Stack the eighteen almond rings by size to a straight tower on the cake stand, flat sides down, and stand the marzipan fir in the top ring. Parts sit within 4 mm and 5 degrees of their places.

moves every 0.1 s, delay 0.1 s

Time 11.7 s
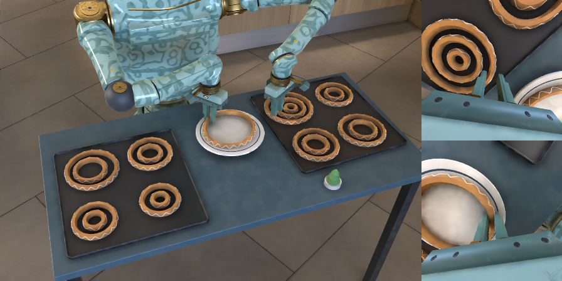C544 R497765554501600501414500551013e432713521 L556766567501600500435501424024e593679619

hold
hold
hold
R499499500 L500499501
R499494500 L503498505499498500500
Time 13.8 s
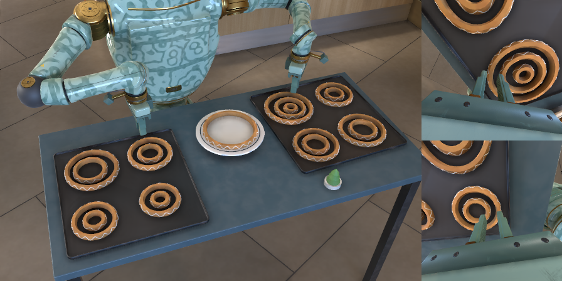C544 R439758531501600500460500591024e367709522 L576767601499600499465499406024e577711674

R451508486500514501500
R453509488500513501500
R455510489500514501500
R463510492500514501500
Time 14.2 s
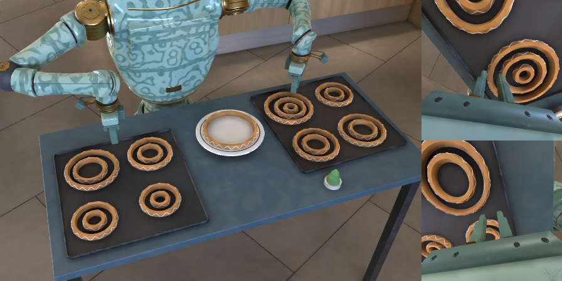C544 R418761524500600500479500598024e346705536 L576767601499600499465499406024e577711674

R472509496499513500500
R482507498499510500500
R490504499500507501500
R496502500
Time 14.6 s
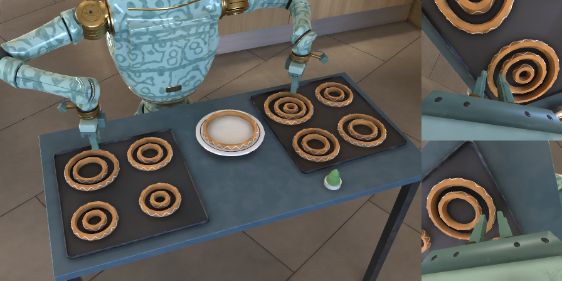C544 R405765522500600499498501600024e337701546 L576767601500600499465499406024e577711673

R499501501500501500500
hold
hold
L497498495500502500500
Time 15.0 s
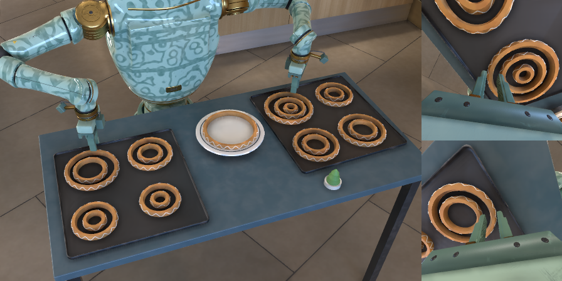C544 R404766522500600500501500600024e337700547 L576767601500600500465499406024e577711673

L494495489500504500500
L489493482500507500500
L484492475501509500500
L479492466501509499500
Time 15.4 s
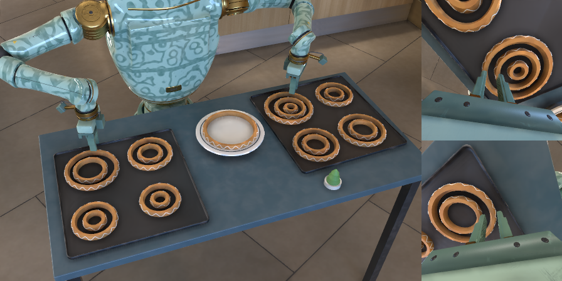C544 R404766522500600500501500600024e337700547 L573765597500600500459499409024e581708668

L475494460500509500500
L475498458500509500500e522444428
L477502460500509500500e510450427
Re500500500 L480505466500509500500e502468440
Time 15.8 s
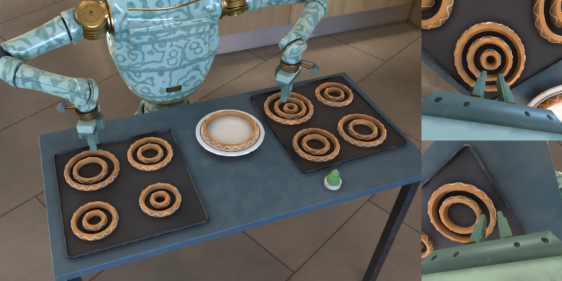C544 R404766522500600500501500600024e337700547 L564763580501600501447501415024e593688642

L484506474499508501500e497483456
L489506484499507501500e497492473
L494504491499505501500
hold
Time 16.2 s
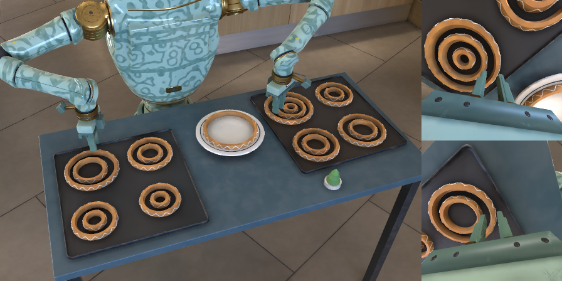C544 R404766522500600500501500600024e337700547 L557766568501600501437502422024e593678620

hold
hold
hold
L502499501500500499500
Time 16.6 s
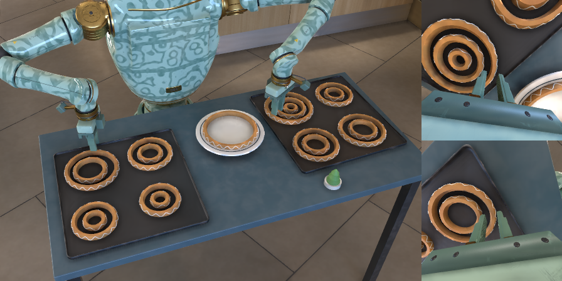C544 R404766522500600500501500600024e337700547 L556766567500600501435501424024e593678619

L505498502500499499500
L509497504500497498500e501498507
Re500499500 L513496506500496497500e500495509
L516495507500496497500e499494511
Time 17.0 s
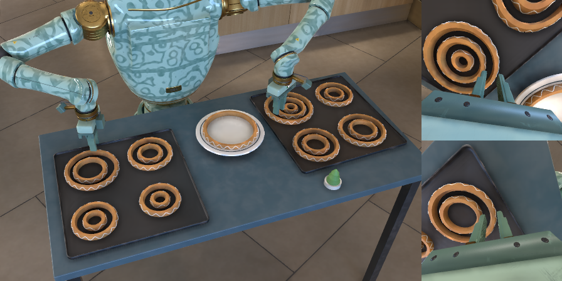C544 R404766522500600500501500600024e337700547 L558766568502600501437502422024e593677621

L518494509501495497500e500496515
L519493510501494497500e500497518
L520493512500494497500e499498519
L519494513500493497500e499500521
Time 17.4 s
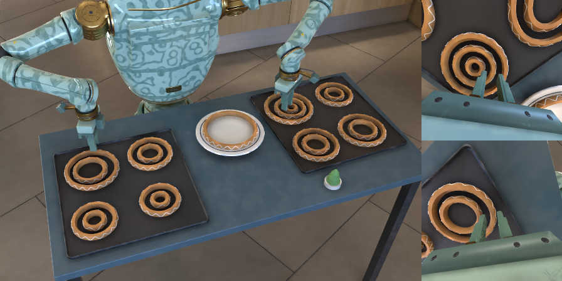C544 R404766522500600500501500600024e337700547 L566763572506600502443505418024e593676628

L517494514501493497500e499501519
L514496514501493498500e499505521
L512497513500493500500e498507521
L508499512500493501500
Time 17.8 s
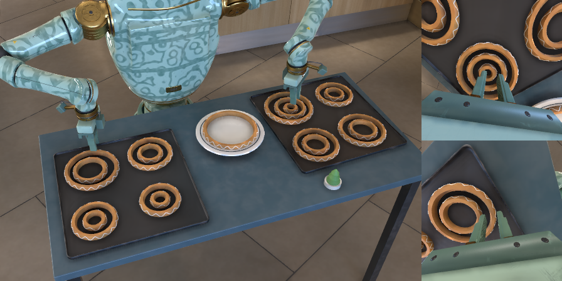C544 R404766522500600500501500600024e337700547 L573761577509600502452506413024e593677638

L504500511501495501500
L499503508501496502500e498516513
L495504504500497503500e499520510
Re500499499 L492504501499499504500e499521507
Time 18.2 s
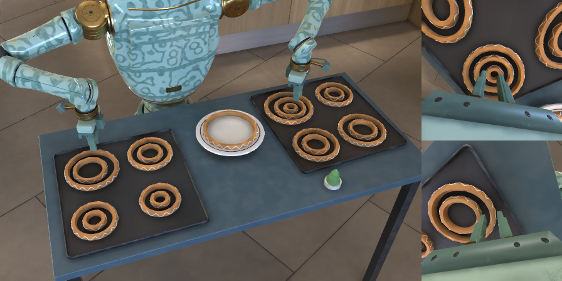C544 R404766522500600500501500600024e337700547 L575761582506600503459505409024e592683645

L489504499500501504500e500523505
L486504494500503504500e499524498
L485503492500504503500e501522494
L484501490499505503500e501518492
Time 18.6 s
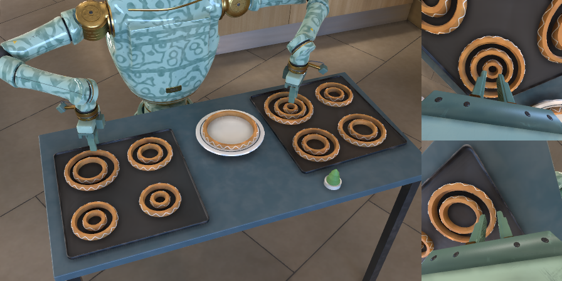C544 R404766522500600500501500600024e337700547 L570763581500600503458502409024e592693647

L484500489499506502500e501515488
L485500488499506502500e501513485
L486499487499507501500e501511484
L487498489500507500500e501508483
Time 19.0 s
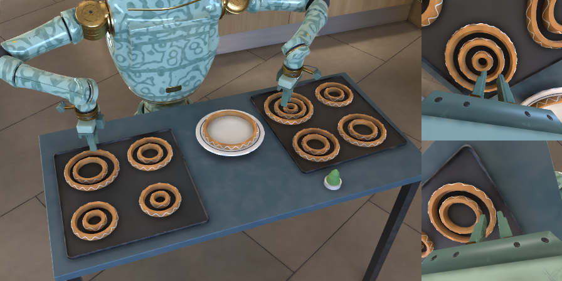C544 R404766522500600500501500600024e337700547 L563764576496600501451499413024e593700641

L488496490500507499500e501505482
L490496490499507499500e501504485
L492496491499506499500e501501487
R500499500 L494496493500505498500e501501488
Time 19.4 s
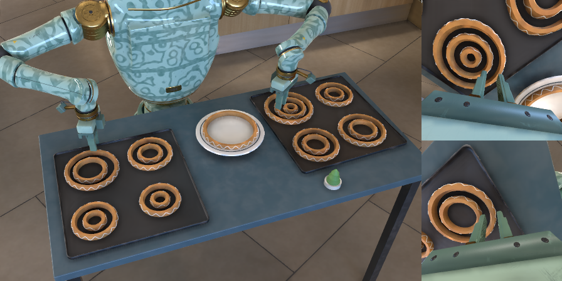C544 R404766522500600500501500600024e337700547 L558763571498600501441500419024e593703634

L496497494500504498500e500500488
L496498495500504499500
L498498497
hold
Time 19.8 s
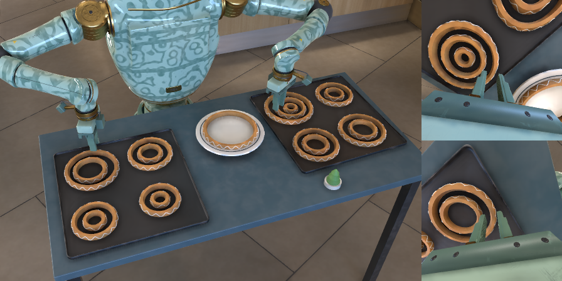C544 R404766522500600500501500600024e337700547 L556761568500600501436501423024e593703629

hold
L498508499499501500500
L498516498
L498521498499501500500
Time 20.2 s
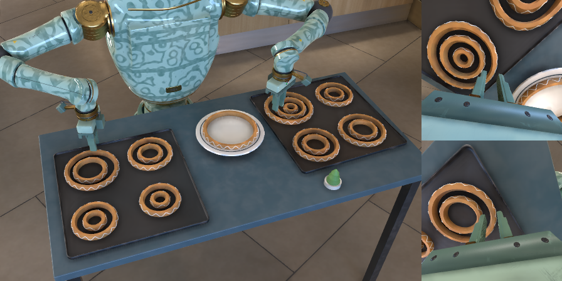C544 R404766522500600500501500600024e337700547 L556763567500600501435501424024e593704629

L499522499
L499519500
L499514500
L500508500
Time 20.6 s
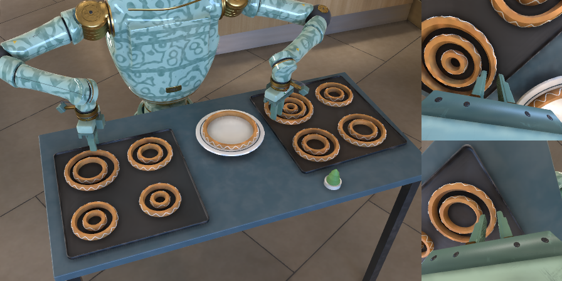C544 R404766522500600500501500600024e337700547 L555772567500600500434500425024e592708628

L500504500
hold
L500500500
L500499500500500500492
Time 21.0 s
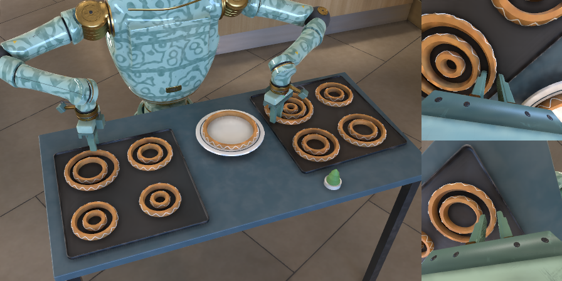C544 R404766522500600500501500600024e337700547 L555774566500600500434500425024e592709628

hold
L500500500500500500493
hold
L500499501
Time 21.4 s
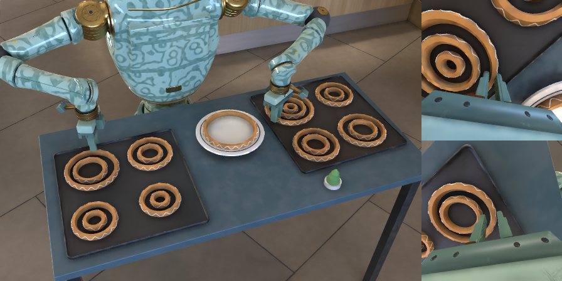C544 R404766522500600500501500600024e337700547 L555774566500600500434500425014e592709628

L500494501
L500487501500500499494
L500478500
L498471499500500500500
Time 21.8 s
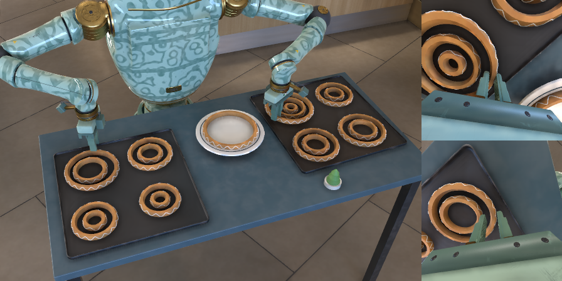C544 R404766522500600500501500600024e337700547 L555772567500600500434500425013e592708628

L487471492
L476475483
L467482475
L463488472
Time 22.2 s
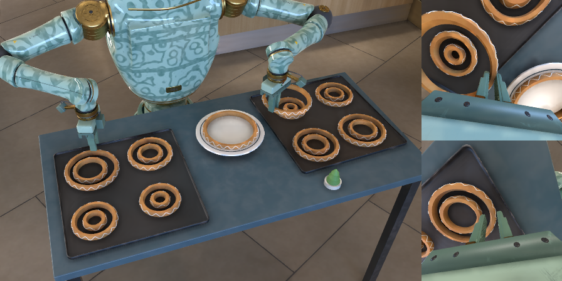C544 R404766522500600500501500600024e337700547 L550760563500600499435500424013e592706621

L461491471
L460493472
L460495472
L460496471
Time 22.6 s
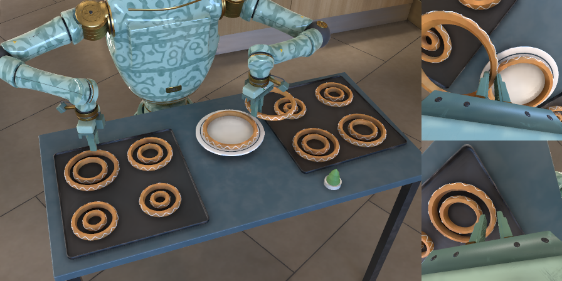C544 R404766522500600500501500600024e337700547 L533756550500600500435500424013e586709599

L460498470
L461499471
L462501472
L464503474
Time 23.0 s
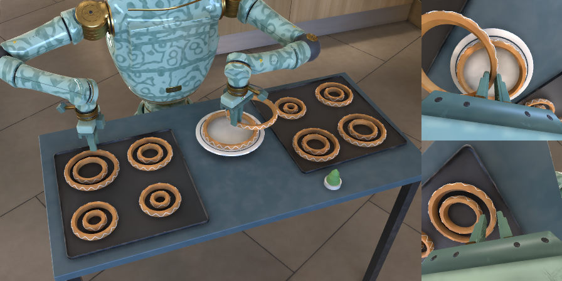C544 R404766522500600500501500600024e337700547 L516755537500600500435500424013e574709579

L470504478499500500500
L477504483
L486503490
L493502495
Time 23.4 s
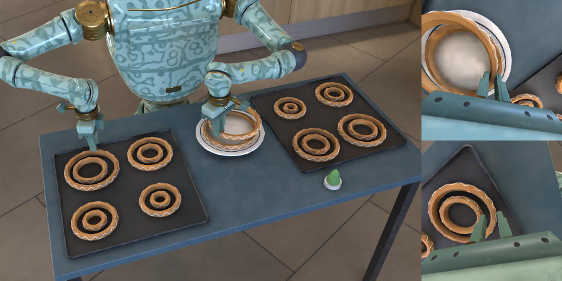C544 R404766522500600500501500600024e337700547 L502757528500600500434500424013e562710568

L497501498
hold
hold
hold
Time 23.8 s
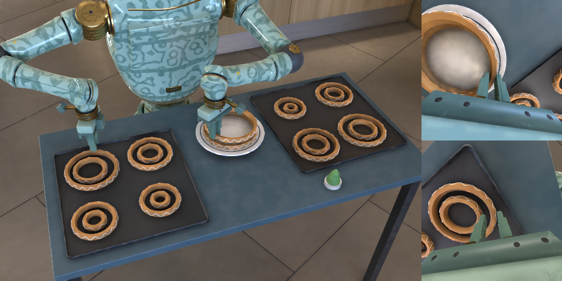C544 R404766522500600500501500600024e337700547 L500758526500600499434500424013e560711567

R500505501 L499502502
R500510502 L497504503501500500500
R501513502 L497505503
R501513501 L498506503
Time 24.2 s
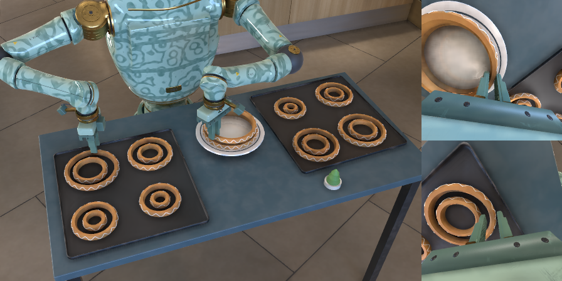C544 R404769522500600500501500600024e337701547 L499759527500600500434500424013e560711567

R500511501 L499505502
R499508501 L500503501
R500505500
R500503500
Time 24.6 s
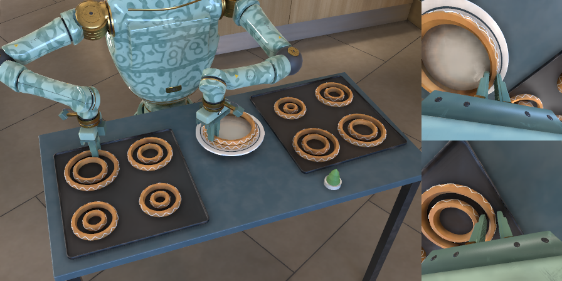C544 R404774522500600500501500600024e337703546 L499761527500600500434500424013e559713567

L500500500
hold
hold
R500499501500500500492 L500499501500500500515
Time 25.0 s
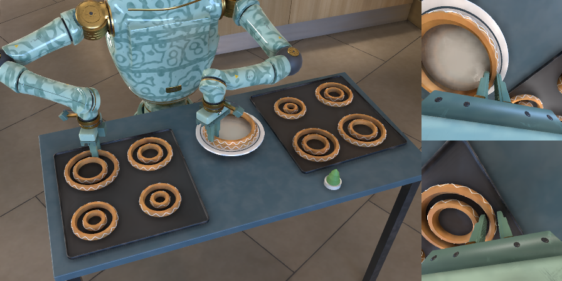C544 R404774522500600500501500600024e338703546 L499761527500600500434500424013e559713567

hold
R500499500500500500493
hold
R500499500500500500493 L500499500
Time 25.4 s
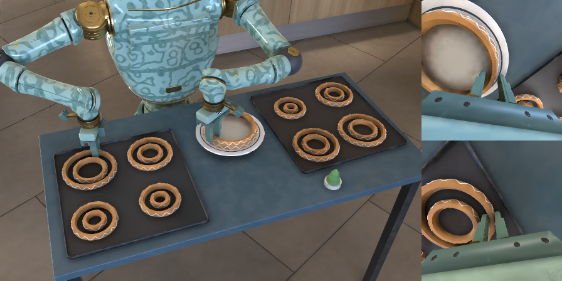C544 R404774522500600500501500600015e338703546 L499761527500600500434500424028e559713567

R500493501 L500494501
R501486501 L502487501
R506479500499498500500 L508482501
R515475500499496500500 L517482502
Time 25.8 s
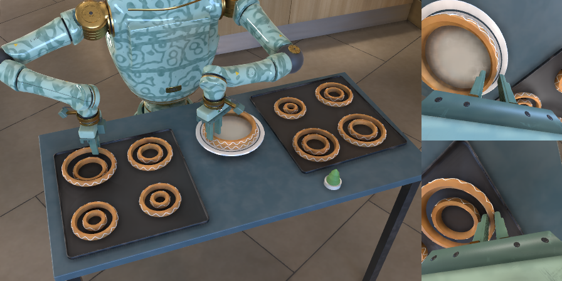C544 R404770522500600500501500600014e337702546 L500758527500600500435500424028e560711567

R530475503500494500500 L534487504500499500500e523495517
R544478507500493500500 L549493504500499500496
R551482510500492501500 L554498505500499501500
R552485513500492500500 L555500505
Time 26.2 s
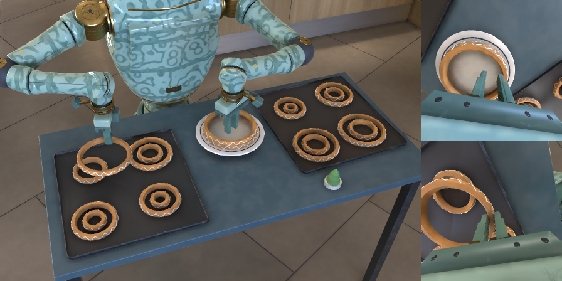C544 R419760524500600499492501600014e345705537 L516753528500600500435500424024e569708574

R551487515500492500500 L555501505500499500500
R551489517500492500500 L554501505
R552490518500491499500 L555502505500499499500
R552492518500491499500 L555503505500498499500
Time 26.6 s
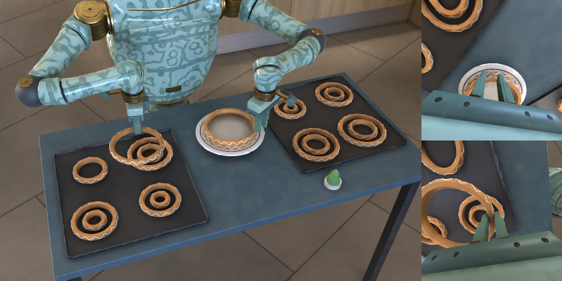C544 R442755531499600500480500598014e368710521 L540754530499600500436499423024e581708588

R551493519500492499500 L555503505
R551494520500492499500 L554504504500499500500
R551495521500492499500 L554504504
R550496521500492499500 L554505505500499499500e506504518
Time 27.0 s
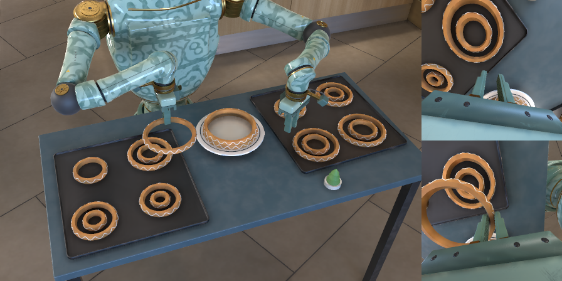C544 R464752539499600500467500594014e395711514 L564756532499600500438500422024e587708600

R551498521500492499500 L555505505499498499500
R550499522500492499500 L555506504
R549500522500492499500 L555507504
R545502521500492499500 L553509504500499499500
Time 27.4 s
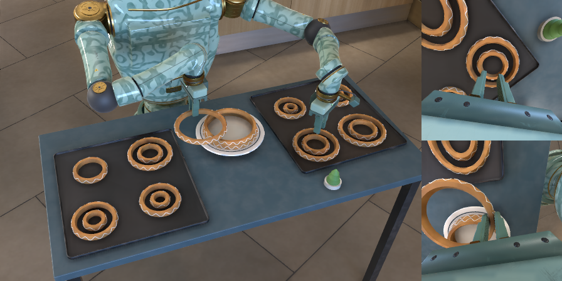C544 R486752549499600500456499590014e421710516 L589758534499600500439500421024e589709606

R537503518500492499500 L552510504500498499500
R529503514500492498500 L548510503
R518503509500494498500 L539510502499499499500
R509502505500496499500 L530509501
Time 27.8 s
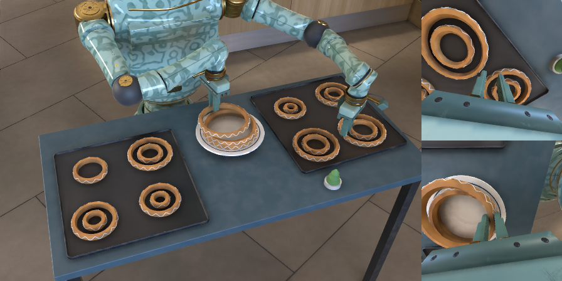C544 R501753556499600500446500584014e438709522 L610763537499600501440500420024e588710605

R504500502 L519506501499499499500
L509504500
hold
R499500500 L500500500
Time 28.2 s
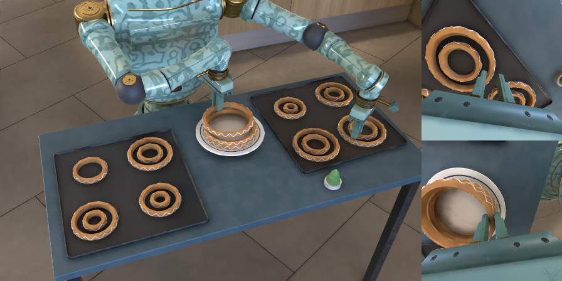C544 R503754557500600500444500583014e440709523 L618766537499600500441500419024e587711603

L500499500500500499500
hold
L499500500
R502502502499500500500 L498505500
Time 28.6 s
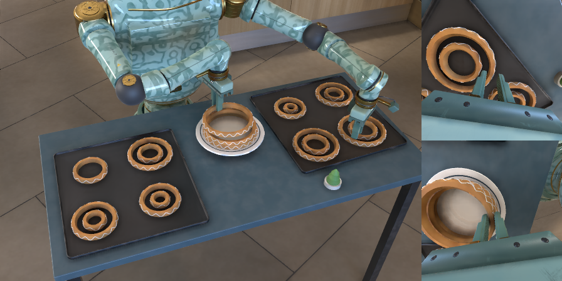C544 R503754557500600500444500583014e440709523 L618766537500600500441500419024e587711603

R504504503e504497502 L498510501500499500500
R504505503e504496501 L499514501501499500500
R502505502500500500500e502497501 L499515501
R501505500e501500501 L499513500
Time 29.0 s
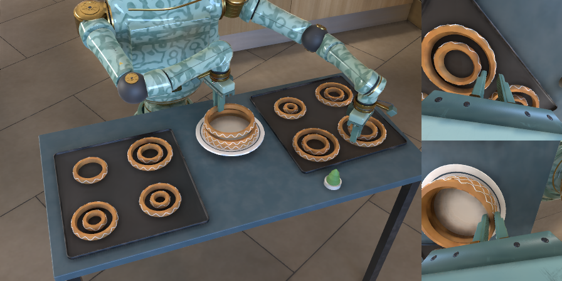C544 R504756558499600500444500583014e441708524 L617771537500600501442501419024e586713602

R500503500 L500509500
L500505500
R500500501 L500502500
hold
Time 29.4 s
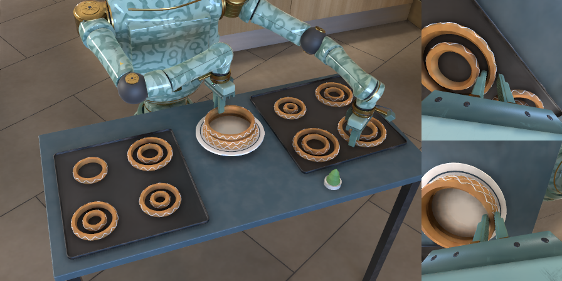C544 R505757557499600500444500583014e441708524 L618775537500600501442501419024e585714601

hold
R499500500500500500514 L499499501500500500492
hold
L500500500500500500493
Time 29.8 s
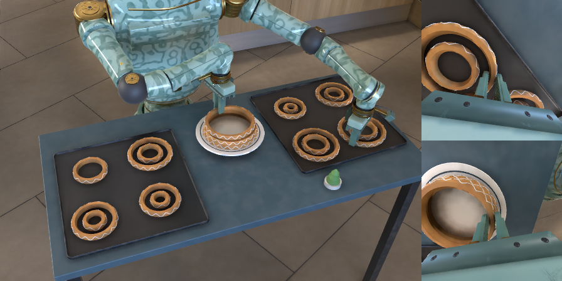C544 R505758558499600500444500583028e441709524 L617775537500600501442501419016e585714601

L500500500
R500498500 L500499500
R500493500 L499493501
R499487500 L499486501500500500495
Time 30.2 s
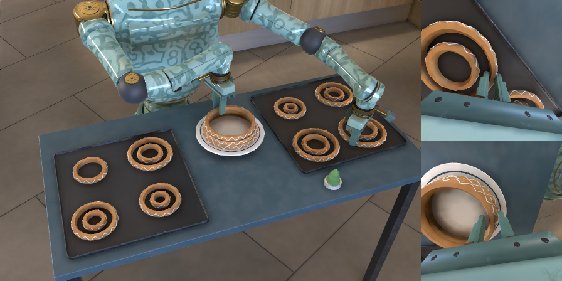C544 R505757557499600500444500583028e441708524 L617775537500600501442501419013e585714601

R492483498500497500500 L496477500
R483482493500494500500 L489471499
R469487486500490500500 L473471498
R456495481500488500494 L457475498
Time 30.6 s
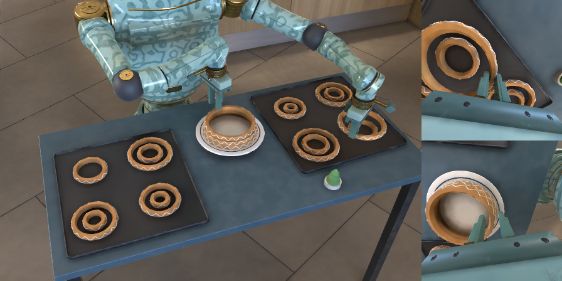C544 R500750555500600500439500579028e439704521 L614765537500600501442501418013e587711603

R450501478500487500500 L448480497
R449504477500487500500 L446483496
R450506478500487501500 L446486496
R450508478499487501500 L445488496
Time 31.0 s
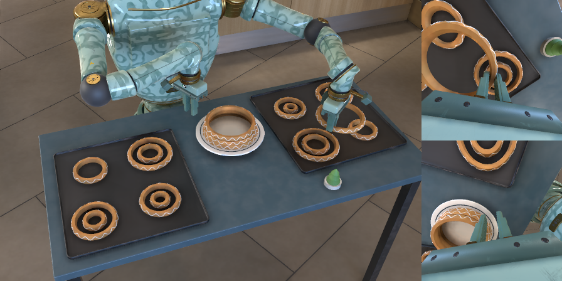C544 R479751546501600500425501566022e417702513 L592757535501600500442501418013e589709607

R450509478500487501500 L444489496
R449511478500487501500 L444490495
R450512478500487501500 L444492495
R451513479500487501500 L444493495
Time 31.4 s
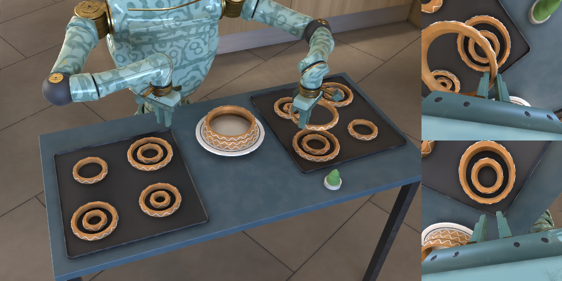C544 R457755536500600500413500549022e392701512 L569752533501600500442500418013e588708603

R454515480500487500500 L445494496
R457517481500487500500 L444494495
R465516484499487501500 L444495495
R474514489499487501500 L445497495
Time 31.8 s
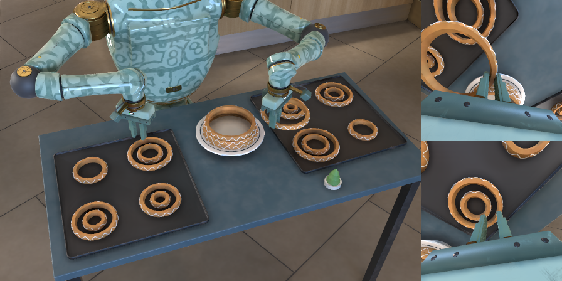C544 R438762527500600500405500531022e368700519 L545750530500600500442500418013e584706592

R484510493499490500500 L445498496
R492506496500494500500 L445499496500500500500
L448500495
L451502495
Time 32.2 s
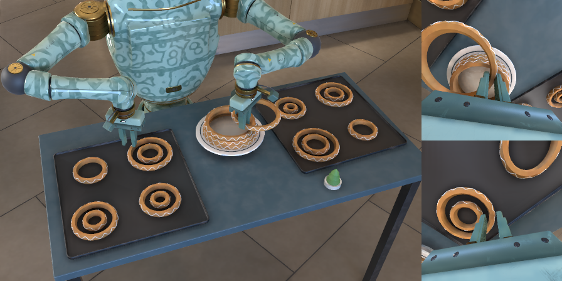C544 R431766524500600500402500518022e360700524 L521749528500600500442500418013e575705578

R500499500499500500500 L459502497e475503477
L468502498
L480502499
L489501499
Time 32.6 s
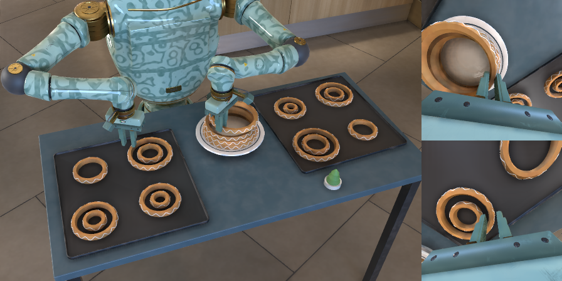C544 R431766524500600499402500518022e360700523 L504750526500600500442500418013e564705568

hold
hold
R500500501
hold
L500500501
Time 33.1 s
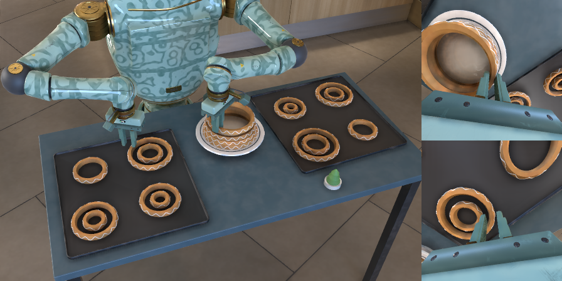C544 R431766524500600499402500518022e360700523 L502751526500600500442500418013e562705567

L499502502501500499500
L499504503
L500504502
L500505502
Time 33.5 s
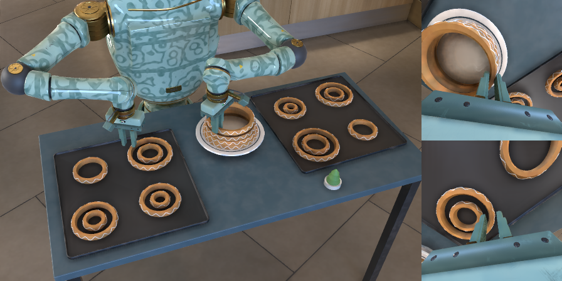C544 R431766524500600499402500518022e360700523 L502752527500600501442501418013e562706566

L500504502
L500503501
hold
L500500501500500500515
